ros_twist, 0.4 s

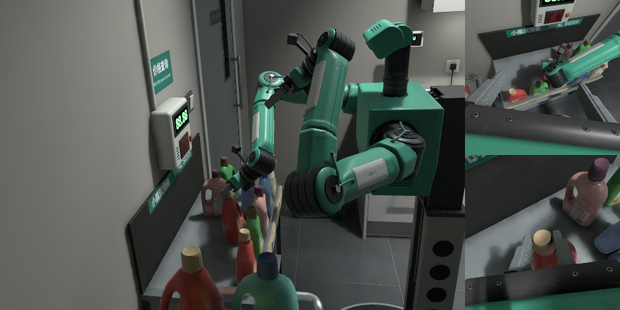R 606 45 1023, 67 -31 -67, -39 -92 3, 33. L 389 231 1407, 66 -34 -67, -47 -89 0, 110. Base. Camera 308 1362 1716, 18 -91 -38, -98 -17 -7

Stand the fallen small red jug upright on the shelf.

right_twist: {linear: {x: -0.056, y: 0.003, z: -0.004}, angular: {x: 0.08, y: -0.05, z: -0.02}}
right_gripper: {position: 0.030}
left_twist: {linear: {x: 0.000, y: 0.000, z: 0.000}, angular: {x: 0.00, y: 0.00, z: 0.00}}
left_gripper: {position: 0.110}
cmd_vel: {linear: {x: 0.000, y: 0.000}, angular: {z: 0.000}}
